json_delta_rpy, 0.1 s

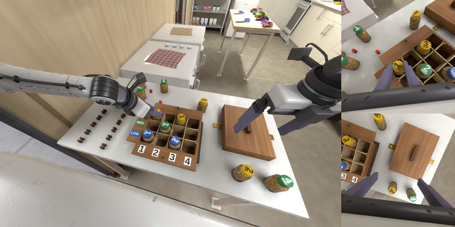R 397 -199 188, 11 2 -99, 21 -98 0, 128. L 458 171 88, 49 -29 -82, -50 -86 0, 34. Base. Head 15 51. Camera 143 19 501, 61 16 -78, 26 -97 0

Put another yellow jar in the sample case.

{"left": {"grip": 0.40}}
